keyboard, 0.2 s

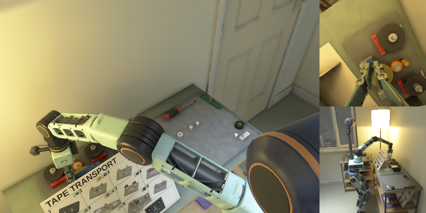R -329 956 620, 0 100 0, -40 -1 92, 7. Base. Camera 1056, 0 70 72, 100 0 0

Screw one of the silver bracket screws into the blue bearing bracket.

> e23 x7
